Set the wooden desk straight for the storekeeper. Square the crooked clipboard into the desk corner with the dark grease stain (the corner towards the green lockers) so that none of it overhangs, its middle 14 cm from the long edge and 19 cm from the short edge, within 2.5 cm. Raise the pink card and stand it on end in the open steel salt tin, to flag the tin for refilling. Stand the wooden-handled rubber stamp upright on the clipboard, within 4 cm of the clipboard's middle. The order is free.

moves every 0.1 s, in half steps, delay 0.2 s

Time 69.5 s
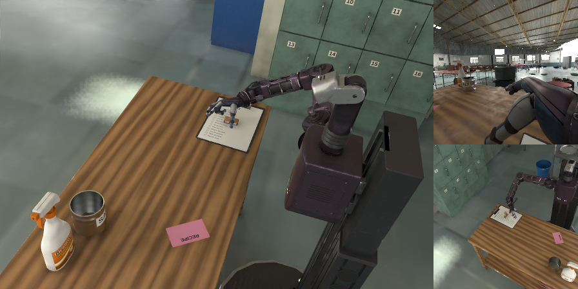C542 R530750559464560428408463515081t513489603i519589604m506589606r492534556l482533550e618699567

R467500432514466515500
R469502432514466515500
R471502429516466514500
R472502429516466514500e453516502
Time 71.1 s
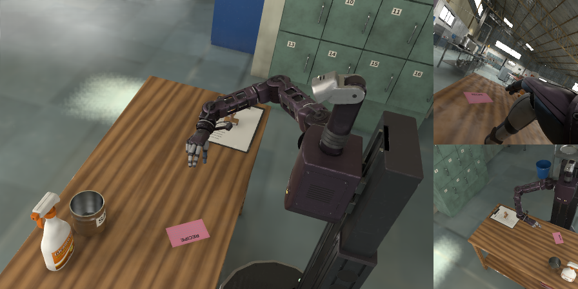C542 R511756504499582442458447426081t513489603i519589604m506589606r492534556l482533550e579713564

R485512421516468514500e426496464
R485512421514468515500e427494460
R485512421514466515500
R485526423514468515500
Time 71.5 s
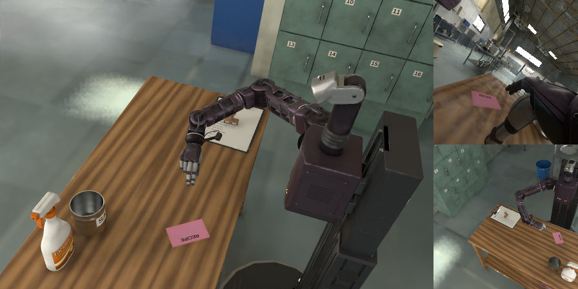C542 R507759488504588452482453413081t513489603i519589604m506589606r492534556l482533550e564714558

R487542429514470513500
R491550453511480510500
R496552476505490505500
R500536494
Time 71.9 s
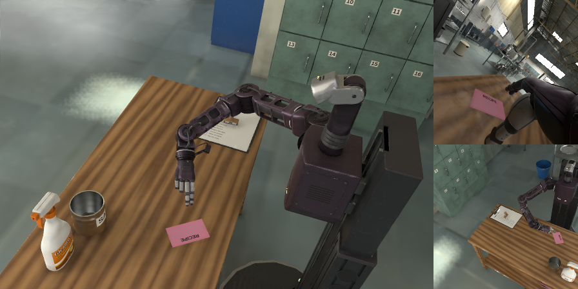C542 R504763475505592461504461408081t513489603i519589604m506589606r492534556l482533550e549715547

hold
R501502498
hold
hold
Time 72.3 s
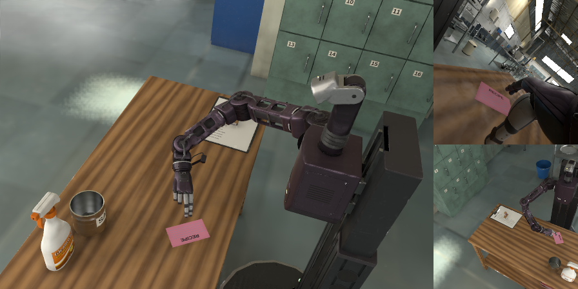C542 R503772471505593464512464408081t513489603i519589604m506589606r492534556l482533550e547719543

Rt502501501i501501500
Rt521513502i501505498m500505499r500500502
Rt544539495i502519490m499516496r499503523l500499507
Rt549564479i502527482m499528490r496534544l495513530
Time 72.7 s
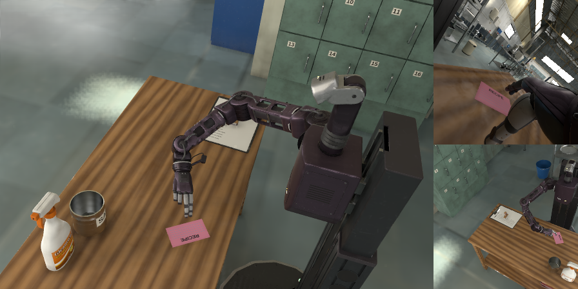C542 R503772470505593464512464407081t513489603i520589604m506589606r492534556l482533550e547719543

Rt525577463i502524482m498531484r494578531l486546535
Rt493566463i501515486m499520487r495583505l484566517
Ri500506494r497558482l487555496
Ri500503496m500506494l496528487
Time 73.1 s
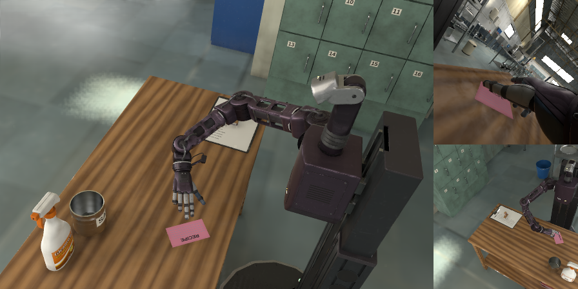C542 R503772470505593464512464407056t567546587i522613590m504616597r489563600l479543580e547719543

Rt491505498m500504497l500509493
R501504498i500503497m500503497l500506494
R501520498m500501499
R501540498
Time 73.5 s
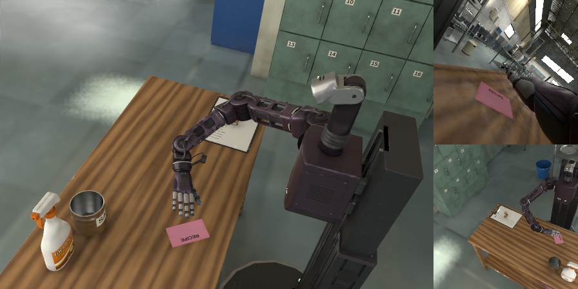C542 R503772470505593464512464407024t547587563i522618585m504629586r486621582l466600575e547719543

R501562496i501502497
R500576494t501501499
R501576496
R501564496i500503497
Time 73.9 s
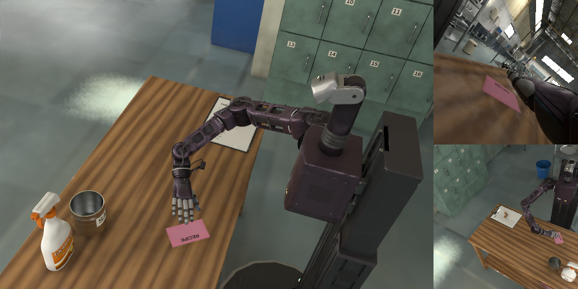C542 R503782470505593464512464408025t546587563i522620583m504629585r486621582l466603572e547723541

R501550498
R506532498501502502500i500502498
R516514500501508502500i500501499
R535508501502514499500
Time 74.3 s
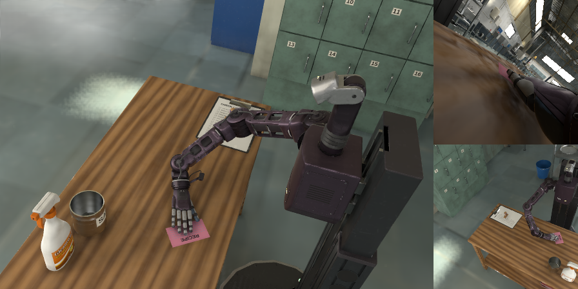C542 R503794470505593464512464408026t547587562i523621581m504630584r486622581l466603572e547732535

R552506502504520499500i500499501r500499502
R565504501504524499500m500497504r500499502
R570504500502526499500i501498502
R572504499502528499500m501495506r500497503
